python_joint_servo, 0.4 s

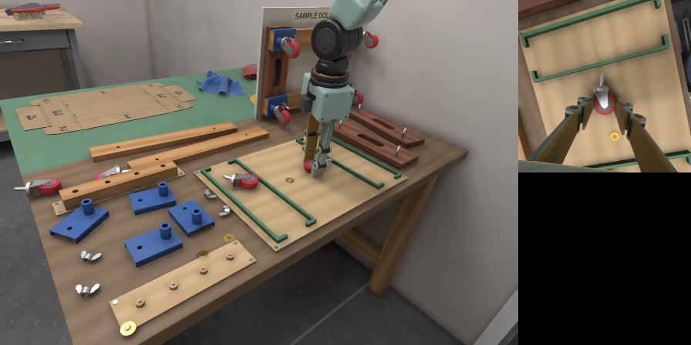R joints 2 53 99 -10 25 -61, 857 -48 840, 6 -8 -100, -93 37 -8, 47. Torso joints 180. Base. Camera 357 581 1297, 64 -55 -54, -62 -79 7
arm.servo_j([0.026, 0.917, 1.727, -0.180, 0.442, -1.057])
arm.gripper.move(0.047)
torso.move(0.180)
base.move(0.000, 0.000, 0.000)

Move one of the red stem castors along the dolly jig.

arm.servo_j([0.026, 0.918, 1.727, -0.180, 0.441, -1.056])
arm.gripper.move(0.064)
